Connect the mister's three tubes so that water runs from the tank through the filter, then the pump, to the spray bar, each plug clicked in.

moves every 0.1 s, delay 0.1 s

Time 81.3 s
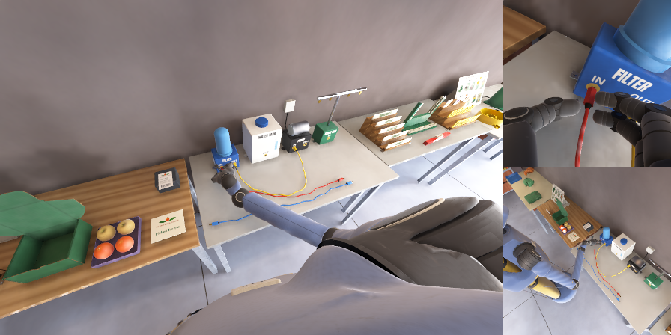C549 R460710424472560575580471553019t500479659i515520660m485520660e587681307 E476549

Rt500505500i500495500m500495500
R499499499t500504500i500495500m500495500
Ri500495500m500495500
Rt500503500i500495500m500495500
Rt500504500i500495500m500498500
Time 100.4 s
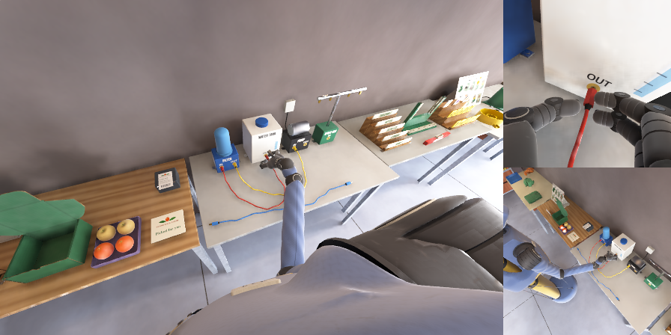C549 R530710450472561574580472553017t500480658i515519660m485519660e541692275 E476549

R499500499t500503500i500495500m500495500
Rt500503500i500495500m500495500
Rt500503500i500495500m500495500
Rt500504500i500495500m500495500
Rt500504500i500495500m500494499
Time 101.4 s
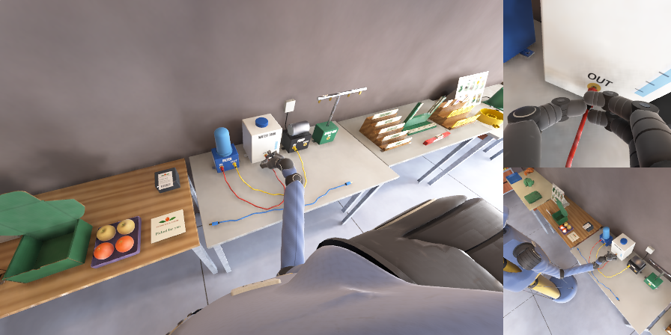C549 R530711450472561574580472553000t500488659i515503659m485511661e541692275 E476549

R498497504t500511493i500495497m500488494
R497497506501500500500t500512493i500495497m500487494
R496498508t500513492i500495497m500486493
R495498509
R495497511
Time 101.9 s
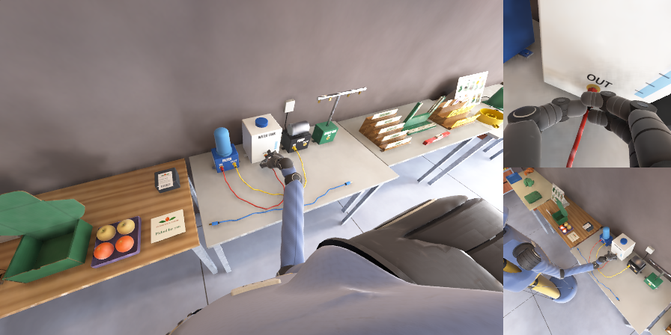C549 R530711451472561574580472553000t500488658i515500657m485512661e541692277 E476549

R496498511
R497497510
R496497512
R496497513
R495497513
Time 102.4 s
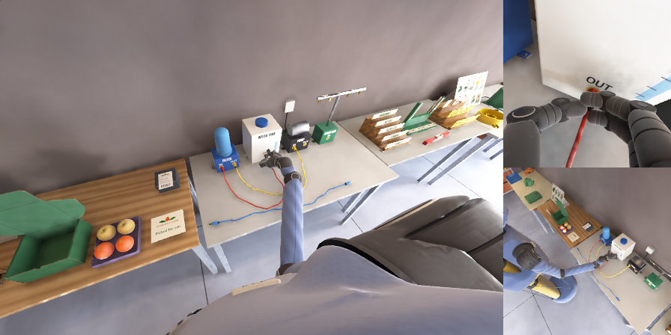C549 R529711453472561574580472553000t500488656i515500656m485510660e541692279 E476549

hold
R494497512
R496497509
R498496504
R500496498
R502497494
R502497494
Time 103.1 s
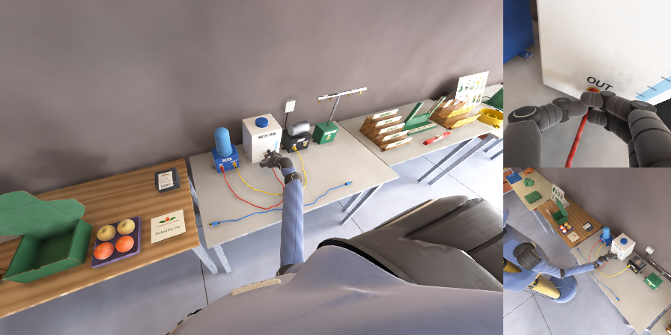C549 R529711452472560575580472553000t500490657i515500657m485511661e541692277 E476549

Rt500510494
Rt500511493m500486493
Rt500512492i500495497
R501498496t500512492
Rt500505495i500502499m500493494
R501498495t500492500i500516502m500506497
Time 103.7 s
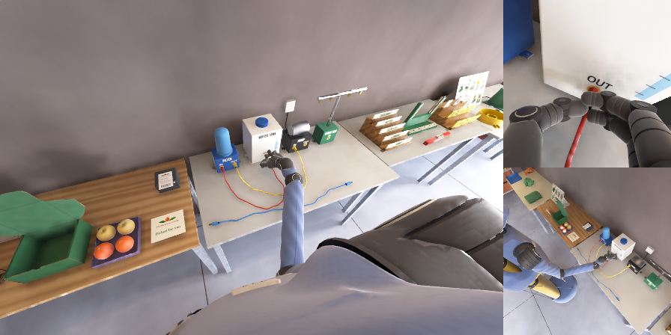C549 R530711451472560575580472553000t500490658i515501657m485510662e541692276 E476549

R502498495t500483501i500521503m500515499
Rt500482502i500519502m500516499
R500499497i500513501
R500498497t500496500m500505500
R502491494m500501500e504501499
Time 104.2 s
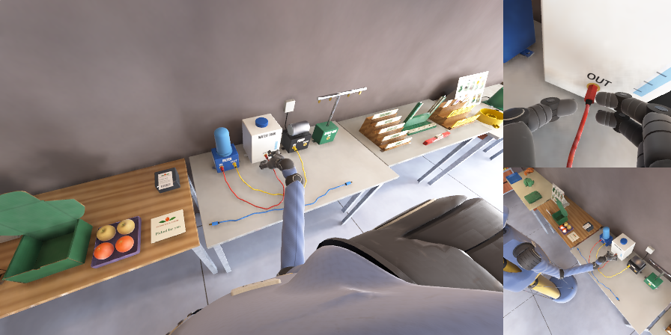C549 R530711450472560575580472553029t500473659i515523660m485526660e541692275 E476549

R506483491
R515477486500501500500
R523475481500503500500
R533476478500506500500
R539479476500510500500
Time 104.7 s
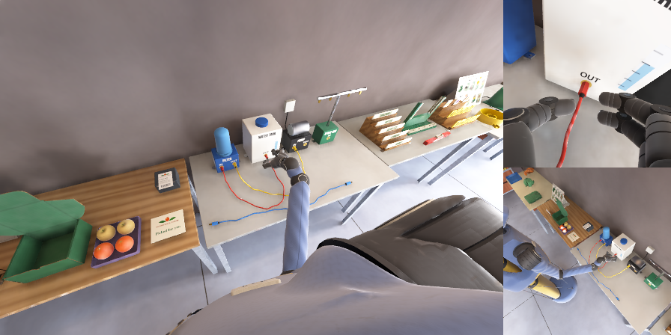C549 R537702444474560575581472551032t500472659i515526660m485527660e542692272 E476549

R543483477500512500500
R544486477501513500500
R546489478501514500500
R547491479501514500500
R548494479500515500500
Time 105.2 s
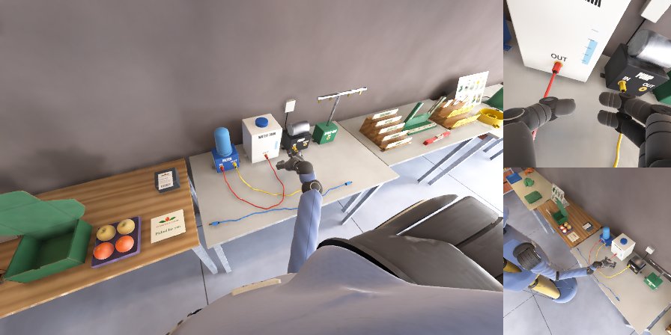C549 R559694433489560579590472533032t500472659i515526660m485527660e543693261 E476549

R548495479500516500500
R548497480501517500500
R548498481501517499500
R549501481500518499500e507500487
R549501481500519499500e506500491
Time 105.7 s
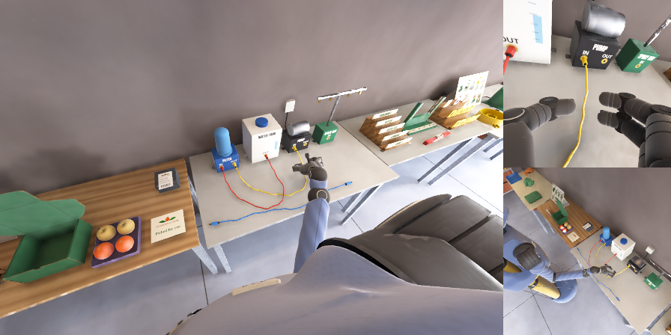C549 R585693423511559580596473507032t500472659i515526660m485527660e544693251 E476549

R548502482501520499500e503500497
R546504483501520499500
R544506484500520499500
R543507486500520499500
R540508488500520499500
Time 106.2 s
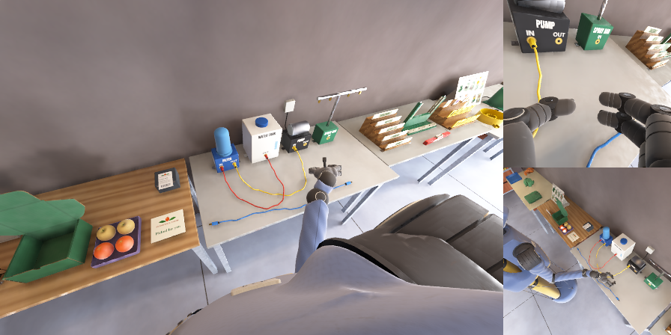C549 R611695414536559572593473475032t500472659i515526660m485527660e545693250 E476549

R538508489500521500500
R535509489500521500500
R532510491499520499500e492499534
R530511492499520499500e493498537
R528512493499521500500e491496540
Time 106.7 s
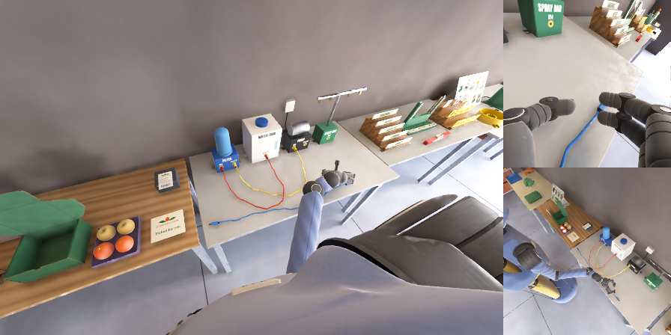C549 R629699409556559559581474448032t500472659i515526660m485527660e541693262 E476549

R524513495500521500500e489495543
R521513497500520500500
R515512499499517500500
R511510500499513500500
R509510500499508500500
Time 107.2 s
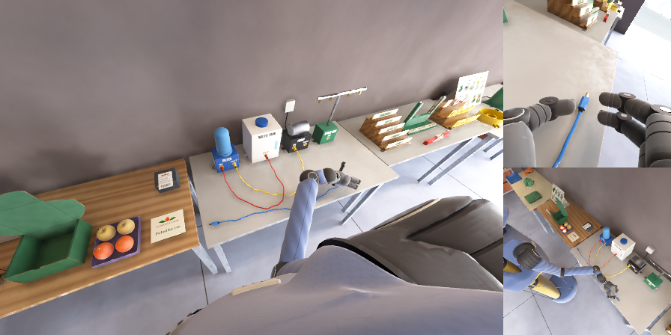C549 R644707406573559535557475422032t500472659i515526660m485527660e536691281 E476549

R508509500500504500500
R504505500500502500500
hold
hold
hold
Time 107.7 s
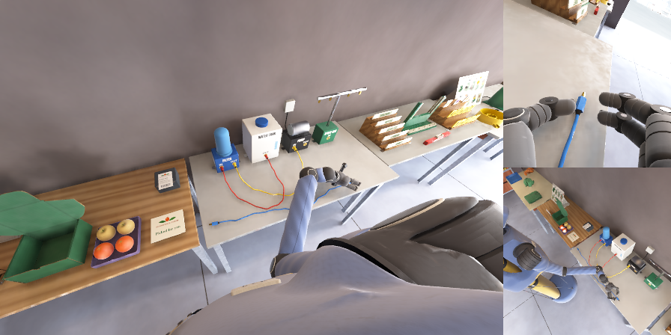C549 R647711406576559529551474418032t500472659i515526660m485527660e536690286 E476549

R502502501t500505499i500495500m500495500
R504505503
R505508504t500502500i500499500m500499500
R505509504t500504499i500498499m500498499
R505511503t500499500i500499500m500499500
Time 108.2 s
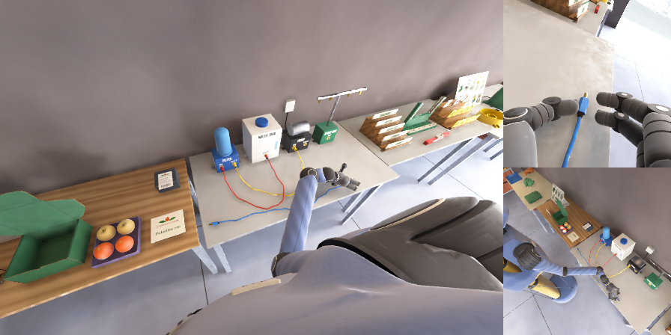C549 R648714408576559528551474418024t500476658i515522660m485523660e538690287 E476549

R504511503t500502499i500496499m500496499
R503509502t500499501i500500501m500501501
R501506500m500500501
R500504499
R500502499
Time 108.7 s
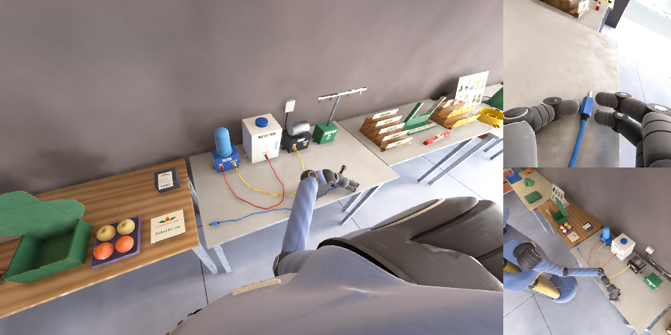C549 R650720409576559528551474418022t500477659i515521660m485522660e539690287 E476549

R500500499
hold
hold
Rt500505500i500495500m500495500
hold
Rt500505500i500494500m500495500
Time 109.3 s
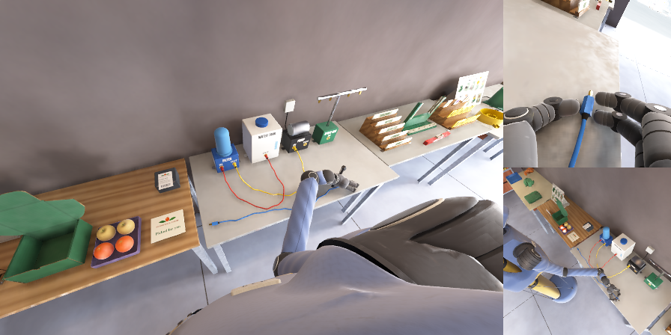C549 R651720409576559529551475418021t500478659i515521661m485521660e540690287 E476549

Rt500504500i500494500m500495500
Ri500494500m500495500
Rt500503500i500494500m500494500
Rt500499499i500494499m500499499
R499500500t500502498i500498498m500497498
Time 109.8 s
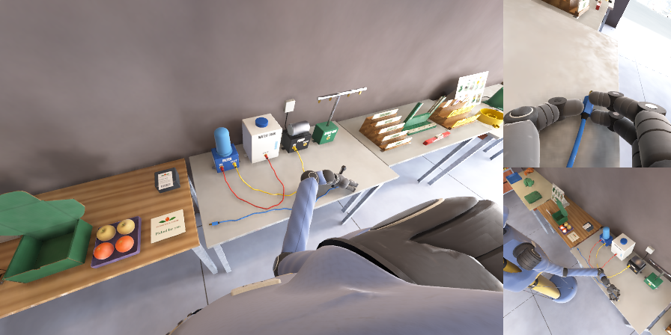C549 R651720409576559528551474418008t500483659i515511661m485516661e540690287 E476549

Rt500508495i500495496m500492496
Rt500514492i500491494m500487493
R499495500t500515491i500490494m500485492
R499488500t500515491m500483492e504500503
R500477503500498500500t500513492i500497499
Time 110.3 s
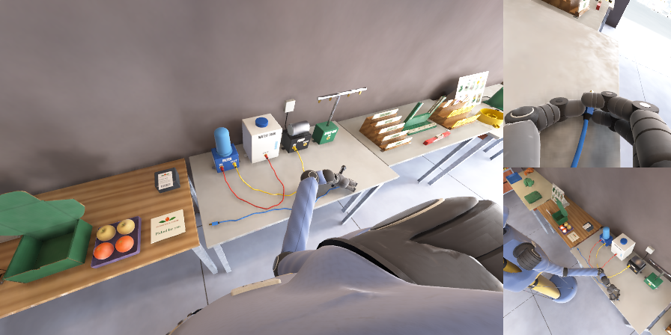C549 R651719409576559528551474418001t500486658i515501654m485518661e540690287 E476549

R500468508500495500500t500510495i500500502m500484493
R501463517500490500500t500506497i500503503m500487494
R502464526500485500500t500505497
R503469532500482500500t500507496i500502501
R503475534500480500500t500509494i500499499m500486493
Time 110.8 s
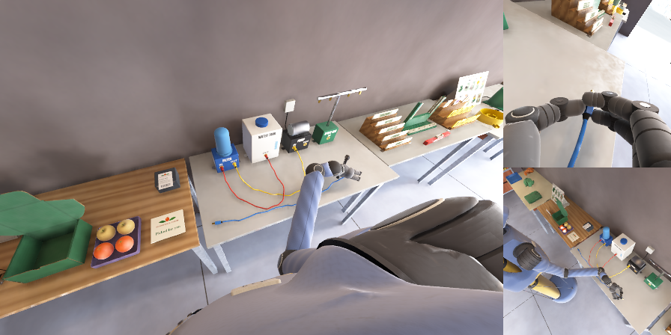C549 R651703419570559540564474428002t500486659i515503657m485517662e544690289 E476549

R503481535500479500500t500511493i500497498m500485492
R502486535500479500500t500512492i500496498m500484491
R502490534500479500500t500514491i500496498m500482490
R501493533500479501500t500515490i500496498m500481489
R502495532500479501500
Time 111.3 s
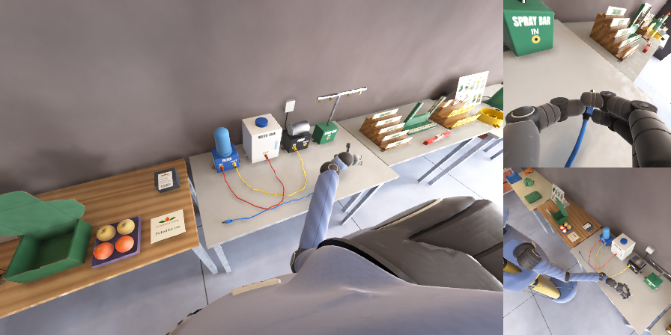C549 R652696439551560561585473455000t500486659i515500655m485517662e556690290 E476549

R502498532500479501500t500516490i500495498m500479489
R501500532500479501500
R501502531500479501500
R501503530500479501500t500517489i500495497m500478488
R501505529500479501500
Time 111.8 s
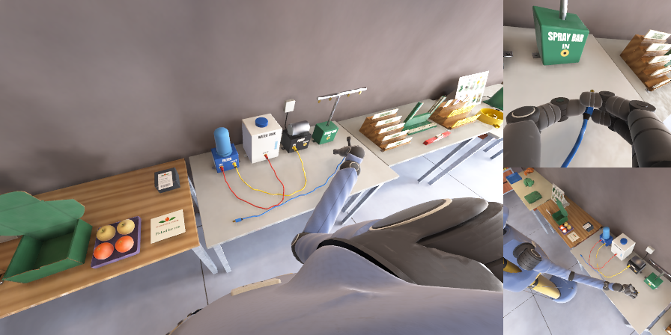C549 R652697457526562574596473489000t500486659i515499656m485517662e559686304 E476549

R501506529500479501500
R500507528500479502500e528476546
R500507528500479502500e535474544
R500508527500479501500
R499510527499479501500
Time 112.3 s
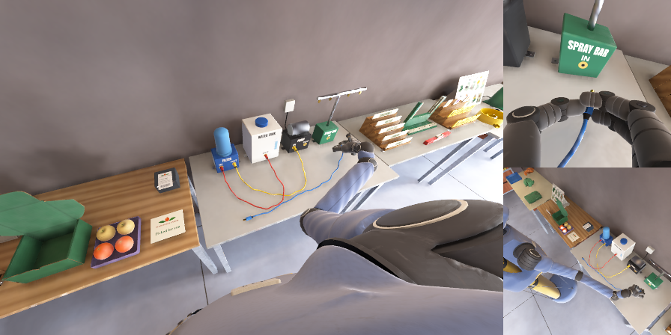C549 R652701472497562578593474524000t500487660i515499656m485517662e569676326 E476549

R498511527499479501500
R497511526499482501500
R496510523500487502500
R494509519500492501500
R494505516m500477487
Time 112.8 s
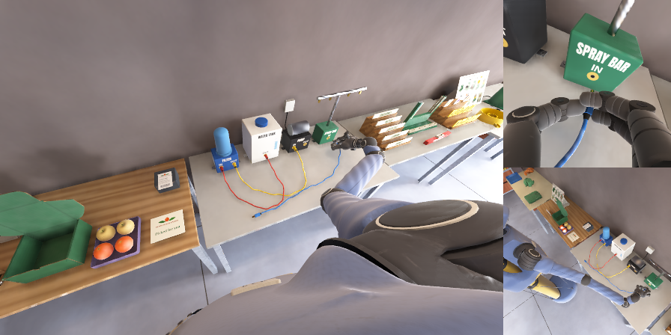C549 R650708486474563574583475551000t500487660i515499656m485517662e590661341 E476549

R495502510
R497499504
Rt500516490i500496497m500478488
Rt500512493i500498499m500481490
Rt500509495i500501501m500483492
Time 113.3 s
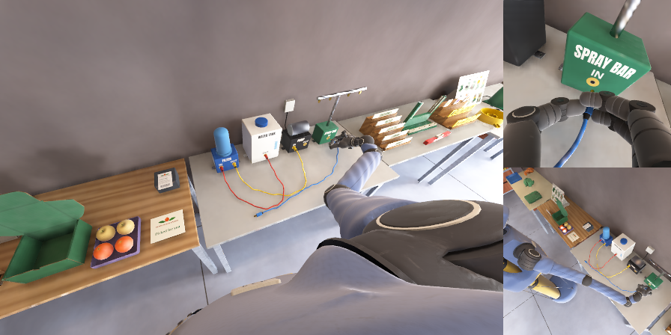C549 R648710490473563573582475552000t500487660i515499656m485517662e593658344 E476549

Rt500508495m500484492
hold
Rt500509494
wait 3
R498497501499499500500
R496496504498498500500
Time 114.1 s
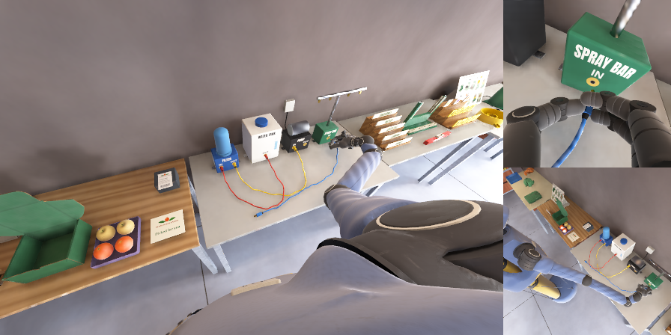C549 R648710490473563573582475552000t500486661i515500657m485516662e593658344 E476549

R495496505498497499500
R495497505498497499500
R495497505
R497497505
R498497504
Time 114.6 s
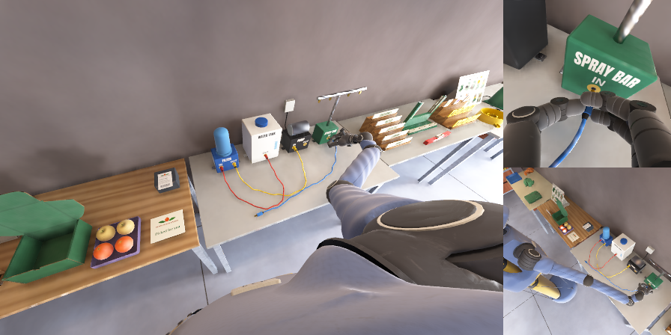C549 R646709493471565570579476556000t500486661i515500657m485516662e596655346 E476549

R498497503
R498498501
R498498501
hold
R499497501t500510493i500500499
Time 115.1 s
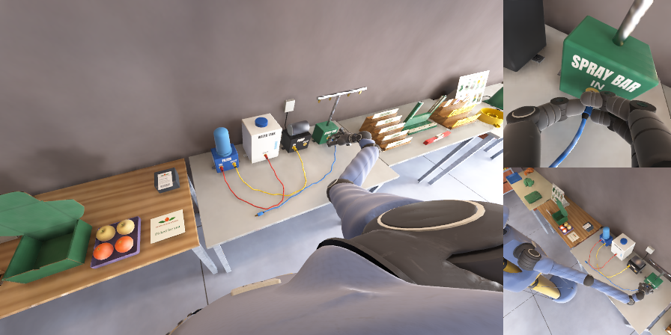C549 R646709495471565570579476556000t500485661i515500657m485516662e596654347 E476549

Rt500512492i500498498m500484491
R498497501t500514491i500497498m500482490
R498498502t500515490i500496498m500481490
R498498503t500517489i500495497m500480489
R498497503t500518487i500495496m500479487
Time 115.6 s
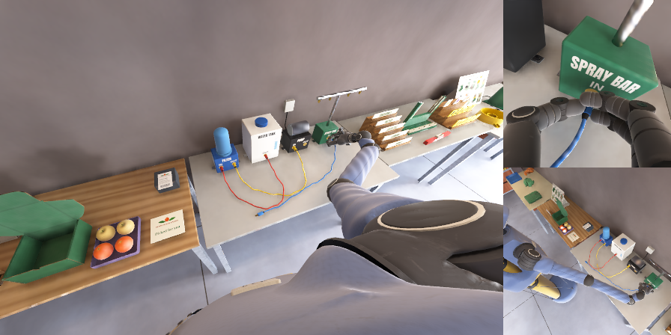C549 R646710496471565570579476556000t500486661i515499656m485516662e596653348 E476549

Rm500479488
hold
hold
R498498499t500514491i500496497m500483491
R498498498t500505497i500499499m500494497
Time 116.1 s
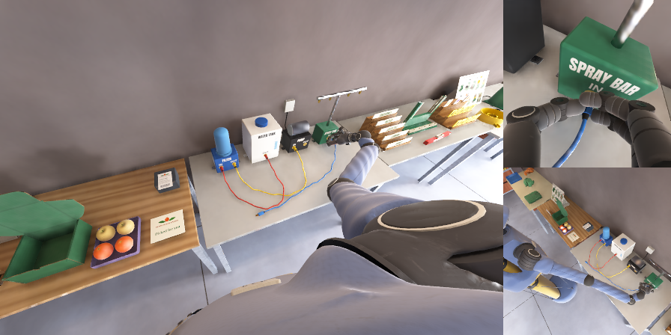C549 R645709497471565570579476556000t500486661i515498656m485516662e597653348 E476549

R499498498t500499500i500501500m500501500
Rt500498500i500502500m500502500
R500497496t500496500i500503500m500504500
R501497494502500500500t500495500i500505500m500505500
R501498493503501500500t500494499i500517502m500507499
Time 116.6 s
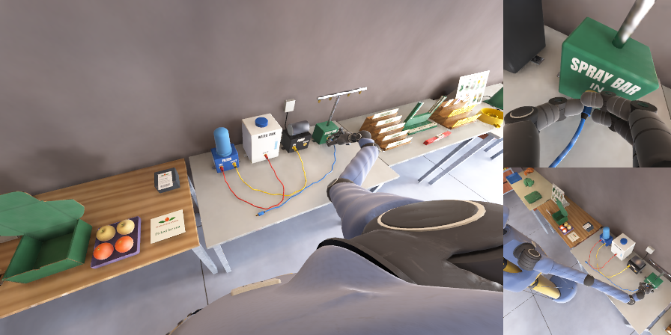C549 R645709496471565570579476556005t500483661i515501656m485519662e596653348 E476549

R501499493504501500500t500496498i500516503m500502499
R501500492506500500500t500498498i500513503m500499499
R501501492507500500500t500500499m500497499
R501500495i500503501
hold
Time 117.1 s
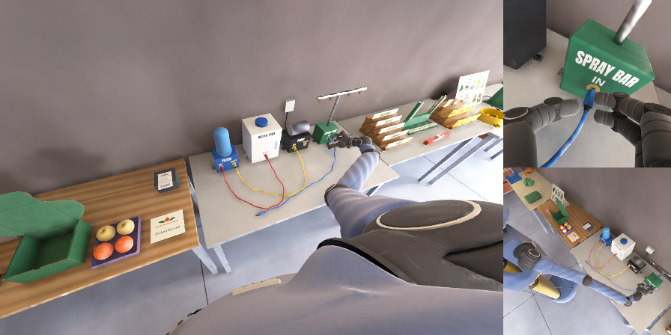C549 R646710493471559575580471553019t500478659i515518659m485521661e594657344 E476549

hold
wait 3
R499497498
hold
R499498498
R500498498
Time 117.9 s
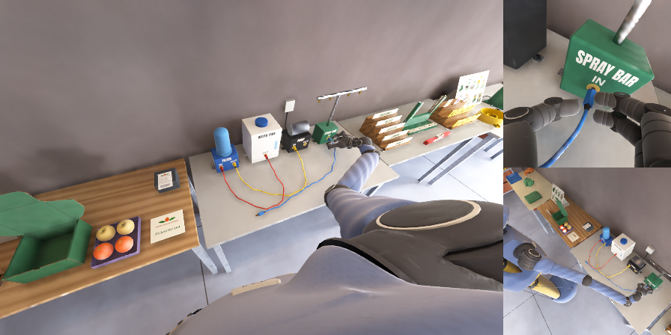C549 R646710493471558576580471552019t500478659i515519660m485520660e594658344 E476549

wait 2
R499499499t500505500i500496501m500495500
R498501499
Rt500505500i500495500m500495500
R499499499t500504500i500494500m500495500
Rt500503500i500495500m500495500
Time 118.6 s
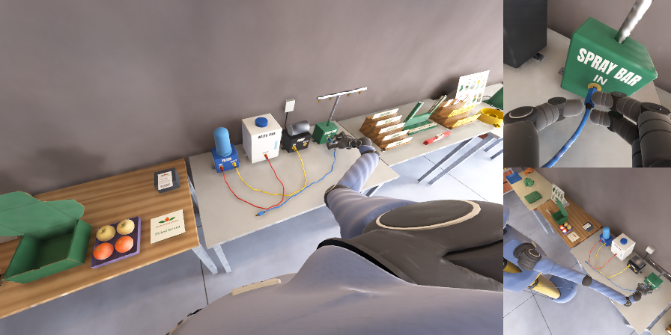C549 R646711493471558576580471552009t500484659i515515660m485515660e594658343 E476549

Rt500504500i500495500m500495500
Rt500504500i500495500m500495500
Rt500504500m500500499
Rt500502498i500498498m500497498
Rt500507495i500495497m500492496
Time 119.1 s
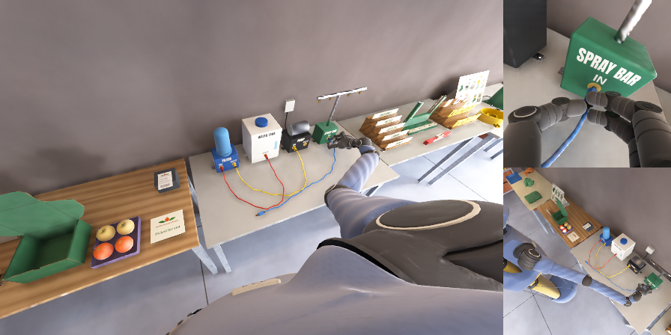C549 R646711493471558576580471552000t500488659i515507660m485511661e594658343 E476549

R499497500t500511492i500491495m500488494
R500496501t500513491i500491495m500487493
R499496503
R497496505t500512493m500487494
R496496507i500496498
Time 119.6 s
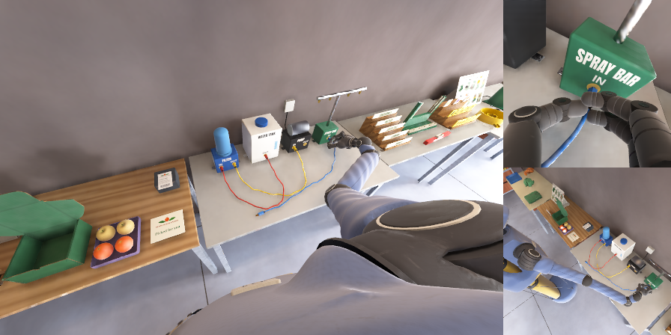C549 R646711493471559576580471553000t500490657i515501656m485510660e594658344 E476549

R496497508
R496497509
R495497511
R495496512
R496496510
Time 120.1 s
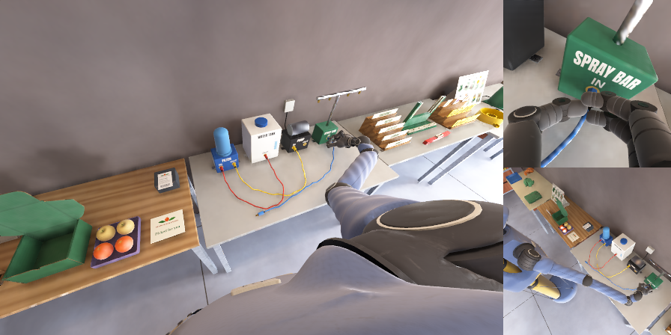C549 R646711496471559575580471553000t500489657i515500656m485509659e595656345 E476549

R495496511
R495496511
R494496511
hold
R495496507
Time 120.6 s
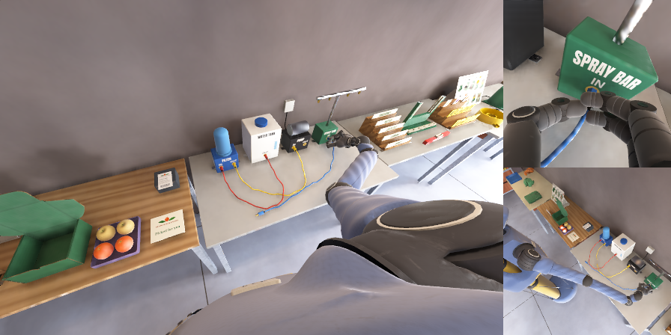C549 R645711496471559575580471553000t500488657i515500656m485509659e595656346 E476549

R497495503
R499496497
R501496493
R501496493
Rt500513492i500495497m500487493
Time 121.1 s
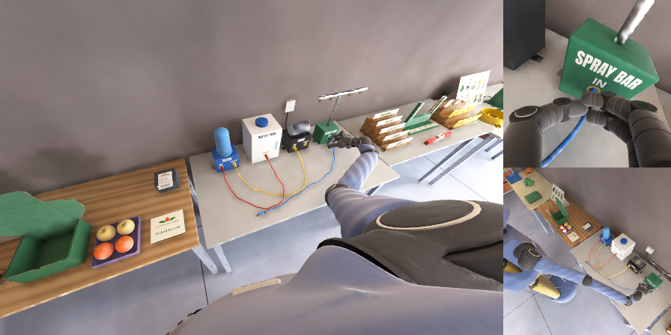C549 R646711494471559576580471553000t500490658i515501657m485509661e595657344 E476549

R500496496
Rm500486493
Ri500494497
Rt500513491
hold
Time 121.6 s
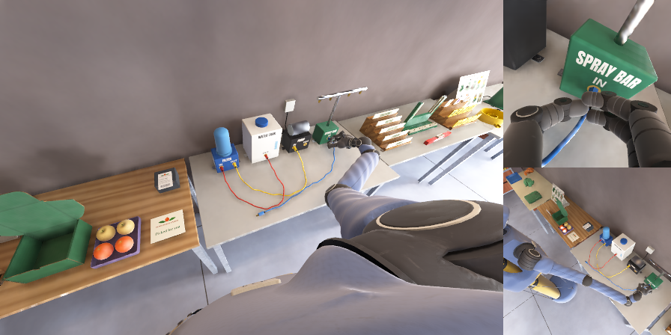C549 R646710493471558576580471553000t500491659i515501658m485509662e594657344 E476549

Ri500493496m500485492
hold
Rt500509493i500498498m500490493
R501497496t500496497i500511501m500503497
R502497495t500484499i500518501m500515499
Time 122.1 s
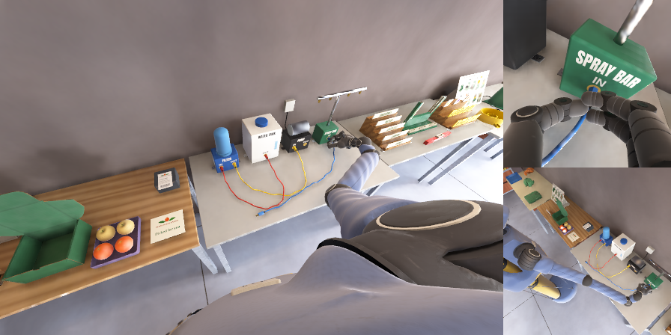C549 R646710493471558576580471553000t500490659i515502658m485509662e594657344 E476549

Rt500482501i500523503m500517499
R500498496t500486502i500517502m500514500
R499498497m500506500
R499493494
R498486489t500499500e493502500
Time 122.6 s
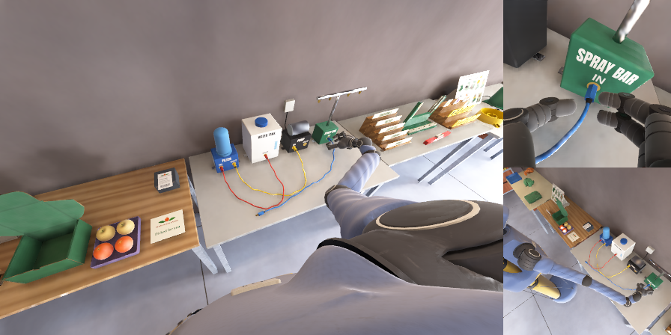C549 R647710492471558576580471552031t500472659i515526660m485526660e594658343 E476549

R493479481
R486476473500499500500
R479478465500496500500
R473481460500492500500
R474486464500491501500
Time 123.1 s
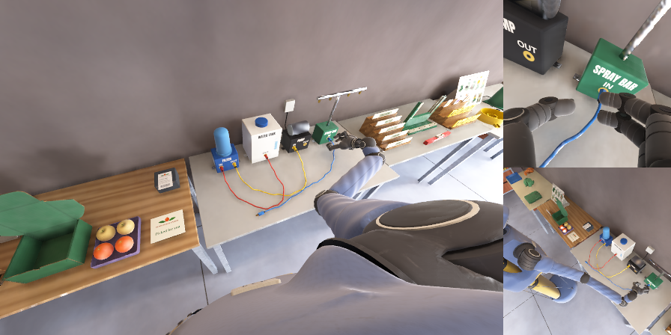C549 R642701481471558576579470554033t500472659i515527660m485526660e584663340 E476549

R479490473500493501500
R483493480499494501500e515506487
R484493481499494501500e535512468
R483492477500493501500e547515455
R478493473500492501500e548514450
